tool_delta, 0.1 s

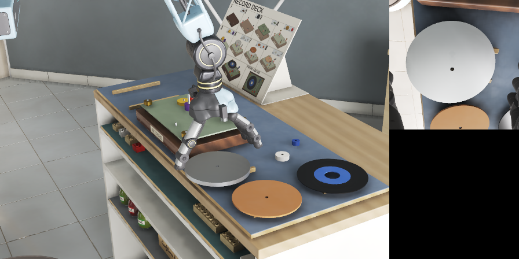R 30 717 1392, 7 100 4, 89 -8 46, 152, tips 0 -106 168, 30 103 170, 0 103 170, -30 103 170. Base. Camera 795, -2 42 91, 100 4 0

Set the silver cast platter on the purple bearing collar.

R500499511500500500500t500501500i500500500m500500500r500500500 B500500500
